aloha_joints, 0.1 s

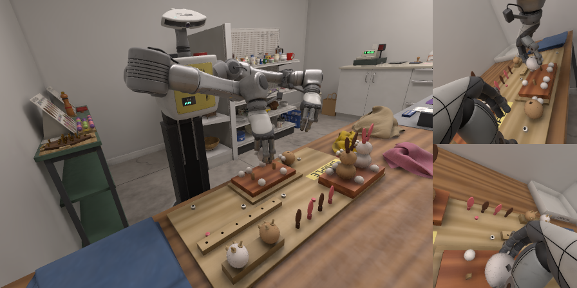R joints 92 33 -91 117 68 -92 138, 573 11 120, -12 10 -99, 83 -54 -16, 49, tips 13 17 134, 26 82 135, 7 81 136, -11 46 60. L joints 19 75 -18 130 84 -50 8, 531 276 138, 1 -26 -97, -71 67 -19, 44, tips 14 -21 134, 26 -81 135, 7 -81 135, -11 -43 72. Torso joints 675. Base. Camera 1024 -452 441, -79 47 -39, 55 83 -9
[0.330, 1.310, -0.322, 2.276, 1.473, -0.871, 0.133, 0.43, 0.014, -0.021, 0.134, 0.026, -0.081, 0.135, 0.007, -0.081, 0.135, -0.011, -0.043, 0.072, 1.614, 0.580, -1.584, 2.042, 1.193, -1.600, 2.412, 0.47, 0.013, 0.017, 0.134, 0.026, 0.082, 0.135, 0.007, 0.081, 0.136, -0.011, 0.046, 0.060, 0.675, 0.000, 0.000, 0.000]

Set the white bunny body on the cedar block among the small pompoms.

[0.330, 1.310, -0.323, 2.276, 1.472, -0.870, 0.133, 0.43, 0.014, -0.021, 0.134, 0.026, -0.081, 0.135, 0.007, -0.081, 0.135, -0.011, -0.044, 0.071, 1.614, 0.501, -1.556, 1.960, 1.267, -1.660, 2.544, 0.33, 0.014, 0.028, 0.133, 0.025, 0.076, 0.135, 0.006, 0.075, 0.134, -0.011, 0.046, 0.060, 0.675, 0.000, 0.000, 0.000]
